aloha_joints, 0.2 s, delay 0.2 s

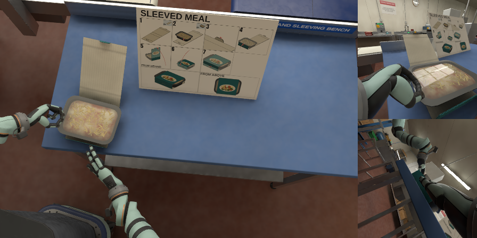R joints 83 94 -114 131 -73 -45 149, 459 -221 862, 66 33 -67, 32 68 65, 26, tips 47 87 63, 23 120 81, 2 130 84. L joints 70 37 -48 113 58 -78 122, 540 -52 943, 4 -71 -70, -100 -6 0, 0, tips 15 -35 89, 16 -42 91, 6 -38 52. Torso joints 170. Base. Camera 364 -505 1963, 28 8 -96, 30 -95 1
[1.220, 0.648, -0.837, 1.971, 1.020, -1.356, 2.137, 0.00, 0.015, -0.035, 0.089, 0.016, -0.042, 0.091, 0.006, -0.038, 0.052, 1.445, 1.645, -1.995, 2.279, -1.282, -0.784, 2.606, 0.32, 0.047, 0.087, 0.063, 0.023, 0.120, 0.081, 0.002, 0.130, 0.084, 0.170, 0.000, 0.000, 0.000]

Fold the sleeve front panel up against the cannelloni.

[1.217, 0.646, -0.839, 1.967, 1.015, -1.352, 2.134, 0.00, 0.017, -0.050, 0.079, 0.020, -0.027, 0.079, 0.006, -0.038, 0.052, 1.428, 1.659, -1.999, 2.301, -1.284, -0.796, 2.595, 0.31, 0.047, 0.088, 0.063, 0.023, 0.121, 0.081, 0.002, 0.128, 0.086, 0.170, 0.000, 0.000, 0.000]
